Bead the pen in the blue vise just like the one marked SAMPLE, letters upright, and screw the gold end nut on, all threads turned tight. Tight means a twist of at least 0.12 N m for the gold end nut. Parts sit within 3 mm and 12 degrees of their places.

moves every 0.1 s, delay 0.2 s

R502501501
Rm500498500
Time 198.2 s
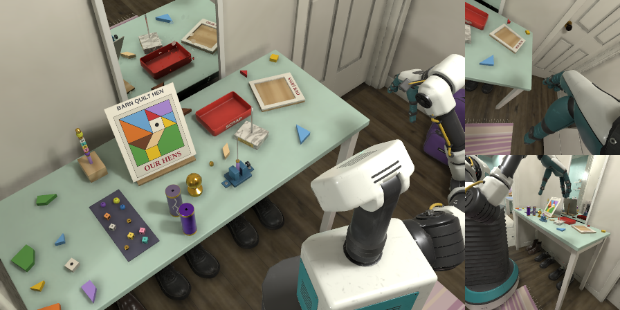C551 R612734484500600501474499597096t515488623i521606624m504606625r487607622l472604602e650751425

Ri498500500m500481499r500489501l500498501
Ri496500500m500456485r500458494l502476507
Ri495500500m502444462r502436467l506446496
Rm502457456r503448447l507438468
Ri498500500m502481468r502475456l504461454
Rl502488462
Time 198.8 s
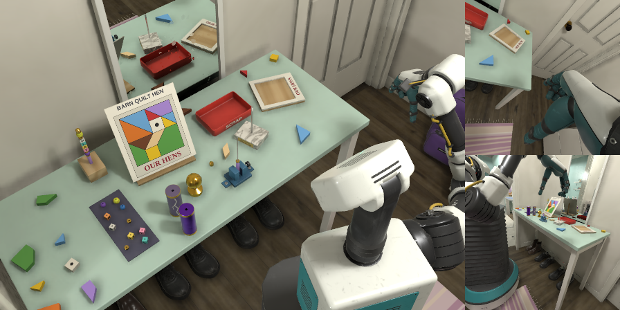C551 R613734484500600501474499597073t515488623i516605624m505548592r489543592l477551599e650751425

Rm500499494
Rm500500495r500501495l501500494
R501498501l500500498
R501490501e493492504
R502481500e492483501
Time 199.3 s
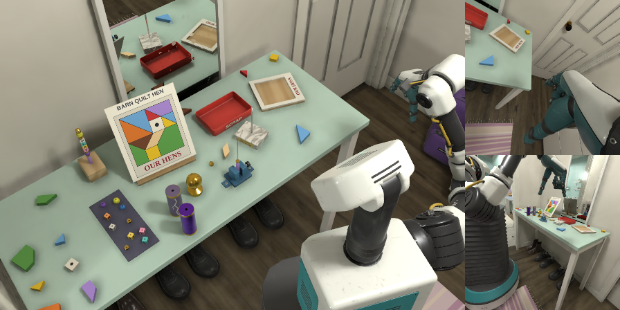C551 R613733484500600501474500597072t515488623i516605624m506544575r490540568l479539560e650751425

R503476500501500501500e492477499
R502477499e492479501
R502478500501500500500e493480501
R502483501501500500500e495484500
hold
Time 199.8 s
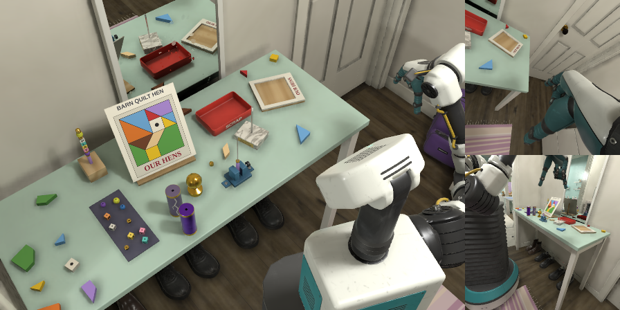C551 R613721483499600502474498597072t515488623i516605624m506544574r490540567l478539560e648740424

hold
hold
R501500501
hold
B500502501
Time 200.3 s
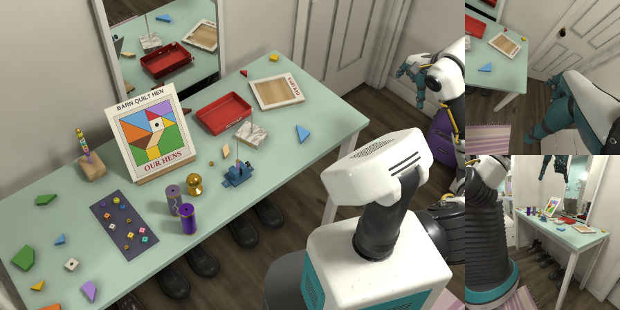C551 R613719484499600502474498597072t515488623i516605624m506544574r490540567l478539560e649738423

B499507504
B497515509
B496523514
B495532519
B493540523
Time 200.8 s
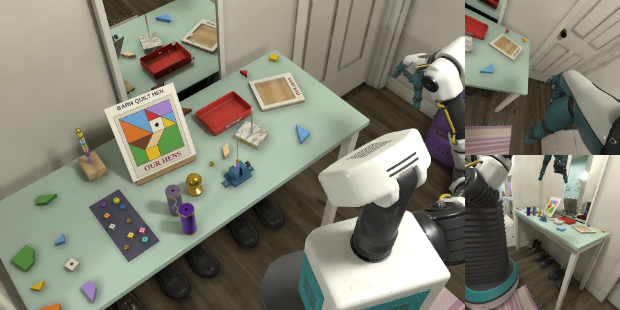C551 R608719483499600502472498596072t515488623i516605624m506544574r490540567l478539560e641738424

B491547528
B491551531
B490556534
B489561536
B488564538
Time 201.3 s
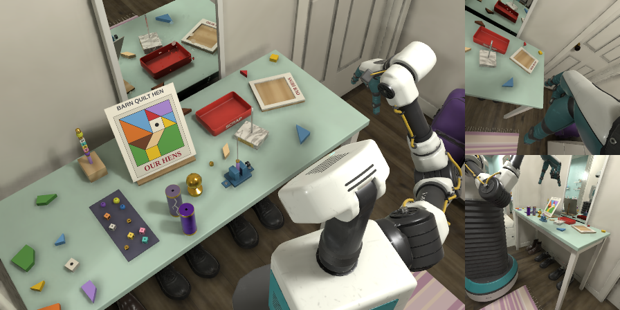C551 R571721477498600501462498593072t515488623i516605624m506544574r490540567l478539560e610739421

B487566539
B487565539
B488564539
B489562537
B489559535
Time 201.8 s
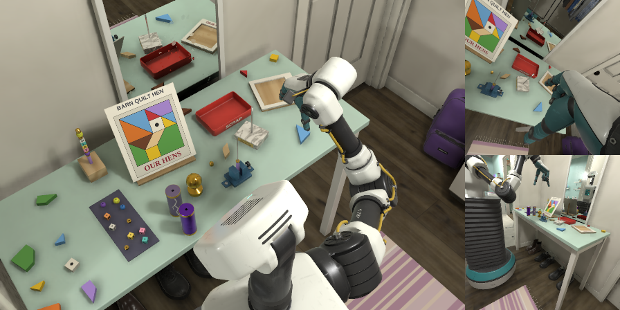C551 R526720462499600502451498587072t515488623i516605624m506544574r490540567l478539560e569739412

B490554533
B491549530
B492542525
B494535521
B495528517
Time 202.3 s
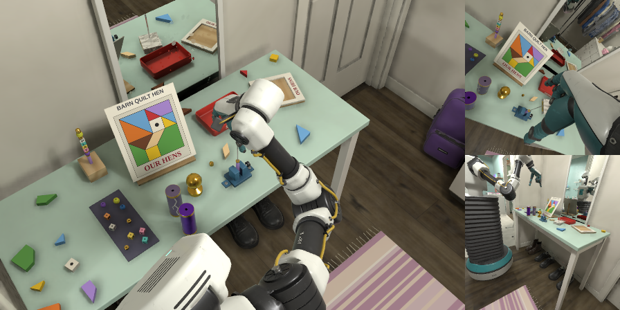C551 R487720444499600502441498581072t515488623i516605624m506544574r490540567l478539560e538739400

B497519512
B498510506
hold
hold
hold
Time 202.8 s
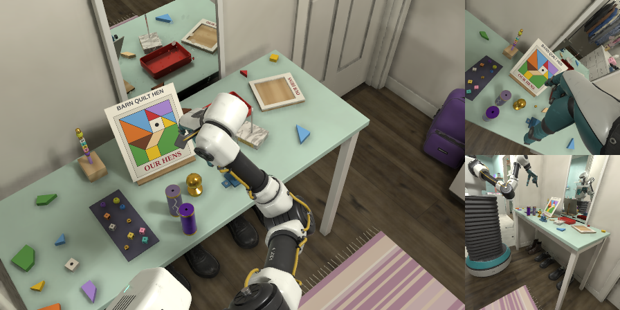C551 R473720436499600502437498578072t515488623i516605624m506544574r490540567l478539560e528739395

hold
hold
hold
hold
hold
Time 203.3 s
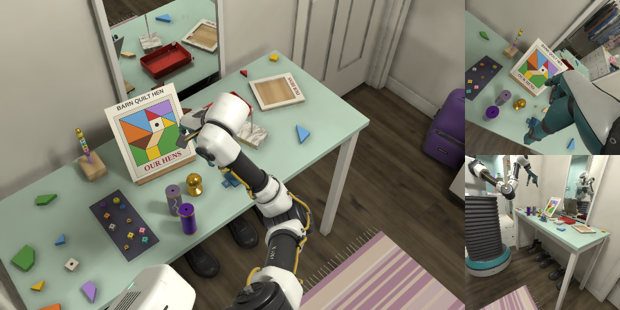C551 R474720436498600502437498578072t515488623i516605624m506544574r490540567l478539560e527739395

hold
hold
hold
R498498499
R496498502500500501500
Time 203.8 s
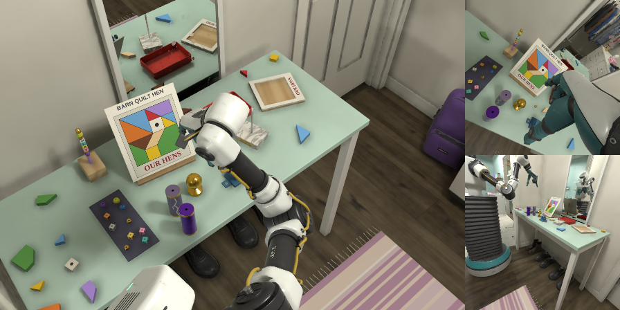C551 R474720436498600501437498578072t515488623i516605624m506544574r490540567l478539560e528739395

R493498506500501503500
R489498510500501504500
R485498512501502505500
R481499514501502505500
R477500516500502505500
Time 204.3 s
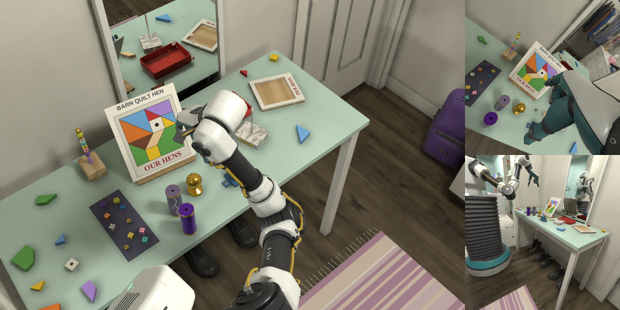C551 R470720441493600501439495579072t515488623i516605624m506544574r490540567l478539560e521741396

R473501517500502505500
R469502516500502505500
R465504514499502504500
R461505511499501503500
R457505506499500501500
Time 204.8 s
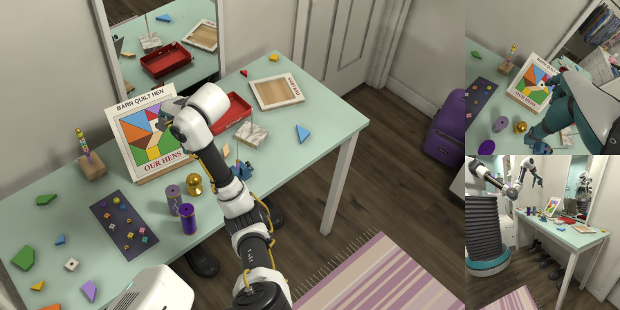C551 R455722450484599500442491581072t515488623i516605624m506544574r490540567l478539560e499743395

R454505501499499499500
R452505497499498498500
R451504492500496497500
R452502488501496496500
R454500484501495495500
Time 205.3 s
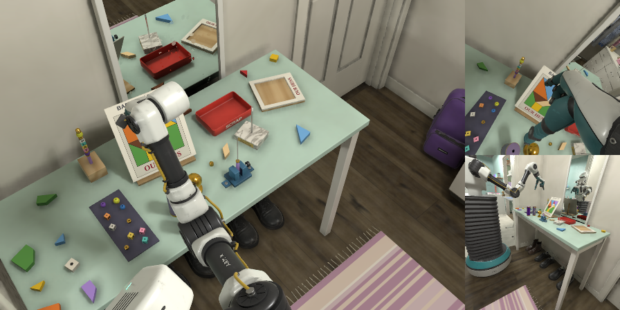C551 R432725451486599497440494579072t515488623i516605624m506544574r490540567l478539560e473740388

R457499482501495494500
R461498481502495494500
R467497481502495495500
R473496483502496496500
R479496486502497497500
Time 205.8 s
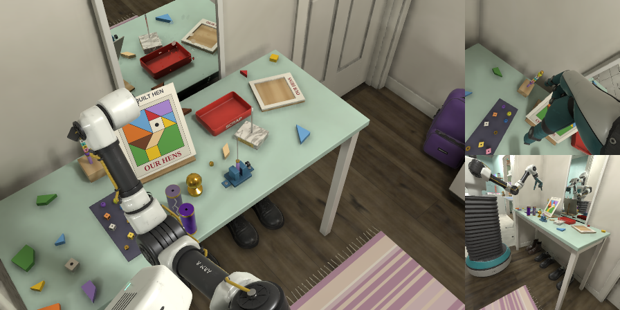C551 R409725442497600498432499573072t515488623i516605624m506544574r490540567l478539560e455734378

R485497489501497497500
R492497493
hold
R500498498
hold
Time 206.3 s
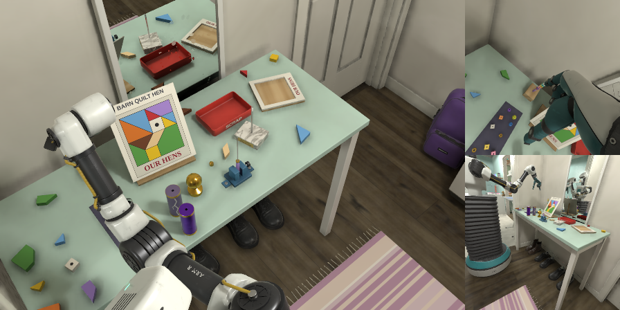C551 R404725439500600500429500571072t515488623i516605624m506544574r490540567l478539560e450731374

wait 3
R499498497
R499497497
R500497497
hold
R500498498
hold
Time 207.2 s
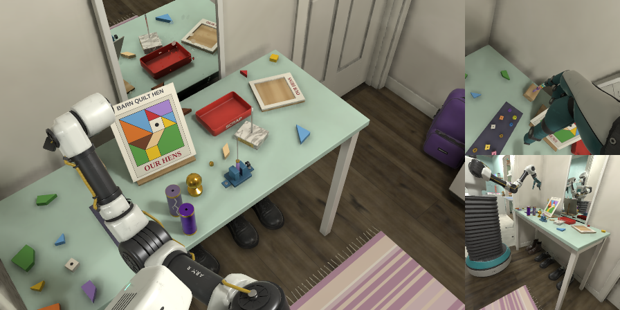C551 R404724438500600500429500571072t515488623i516605624m506544574r490540567l478539560e449731373

Rt500509501i499491501
Rt500512501i499489501
Rt500513501i500487501
Rt500512500i500487500
Rt500513500i500487500
Rt500513500i500488500
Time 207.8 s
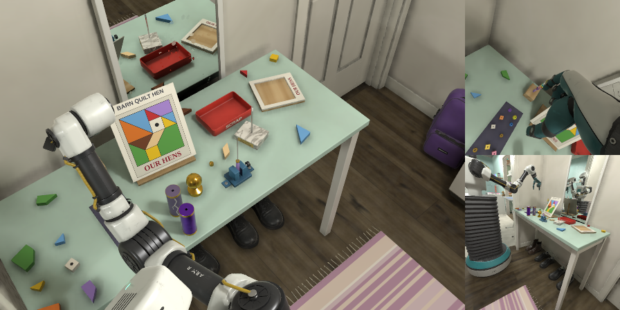C551 R404724438500600500429500571050t515502624i515590625m506544574r490540567l478539560e449731373

Rt500512500i500487500
Rt500511500i500488500
Rt500509500i500495500
Rt500507500i500495500
Rt501504499i501492499m500500499r500500499l501500499
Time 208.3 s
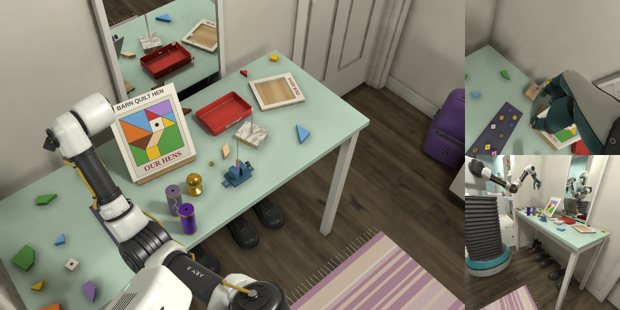C551 R404724438500600500429500571022t515521624i515573625m506543574r490540567l478539560e449731373

Rt500501500i500498500m501500500l501500500
Rt501508498i501491498m500500499l500500499
Rt499500500i499502500m500500501l500500501
Rt500506499i500494499m499500500l500500499
Rt499497501i499504501m500500501l500500501
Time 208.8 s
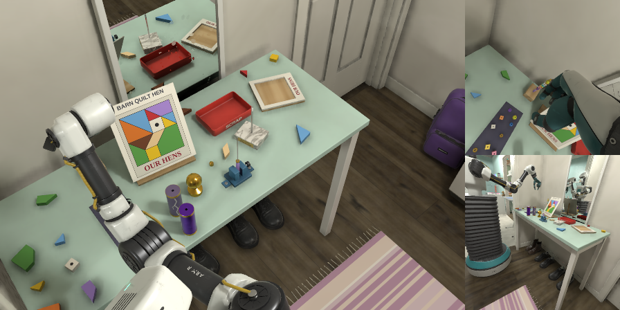C551 R404724438500600500429500571013t515527623i516566624m506543574r490540566l479539559e449731373

hold
hold
R498515501
R497532503
R496547505500499500500
